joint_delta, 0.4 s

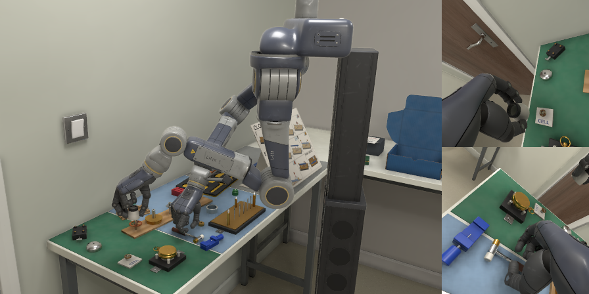R joints 22 48 -115 83 33 -31 21, 346 80 22, 0 0 -100, 36 93 0, 8, tips 18 31 106, 18 63 107, 6 44 74, -10 40 66, -21 39 60. L joints -77 10 89 112 -12 -75 1, 447 254 159, 0 0 -100, -95 -30 0, 26, tips 15 -26 124, 24 -67 125, 7 -66 125, -10 -43 56, -22 -42 50. Torso joints 772. Base. Camera -15 1189 666, 22 -93 -30, -97 -23 2

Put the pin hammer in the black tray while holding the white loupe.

R490470499449486532494501t500500500i500500500m500500501r500499500l500500500 L500500500500500500500485t501487497i499506498m500508497r500500500l501501500 B500500500
